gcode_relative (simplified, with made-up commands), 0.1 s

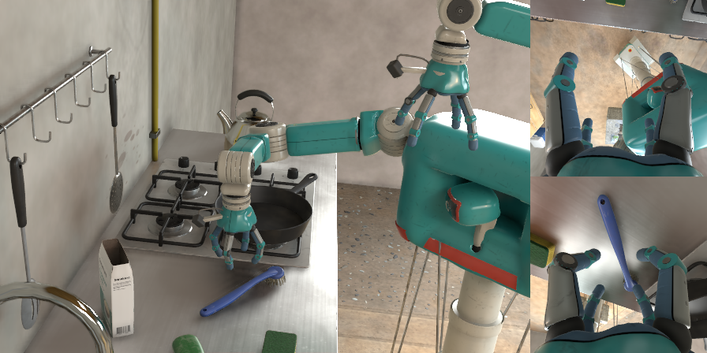R 458 -376 120, -5 4 -100, -91 -41 3, 67, tips 0 -41 123, 40 0 123, 0 40 123, -40 0 123. L 355 -13 503, 0 0 -100, 0 -100 0, 126, tips 0 73 123, 73 0 123, 0 -73 123, -73 0 123. Camera 1352 511 879, -67 -62 -41, -70 71 7

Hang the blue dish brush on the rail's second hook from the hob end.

T1 G91 G1 X3.6 Y0.4 Z-12.1 A-0.2 B0.3 C3.7 S67.9
